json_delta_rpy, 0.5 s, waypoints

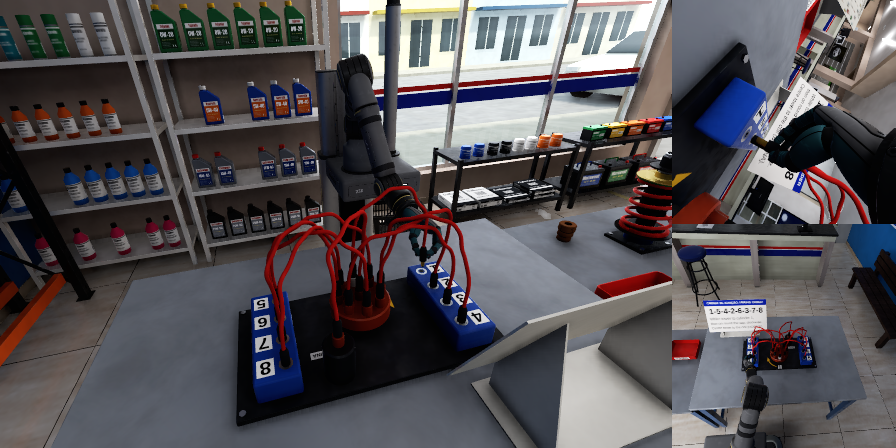R 603 -23 110, 79 -45 -41, 50 87 0, 10, tips 13 28 104, 17 50 105, 4 50 105. Base. Camera 1155 -344 531, -86 19 -48, 24 97 -5

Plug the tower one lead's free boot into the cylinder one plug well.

{"arm": {"position": {"x": 1.0, "y": -1.5, "z": -6.7}, "rotation": {"roll": -0.3, "pitch": 2.0, "yaw": 0.4}, "grip": 0.00, "thumb": {"thumb_x": 2.1, "thumb_y": 21.3, "thumb_z": -8.4}, "index": {"index_x": -0.6, "index_y": -12.7, "index_z": -4.8}, "middle": {"middle_x": 0.3, "middle_y": -8.7, "middle_z": -4.0}}, "base": {"forward": 0.0, "left": 0.2, "turn_left": 0.0}}
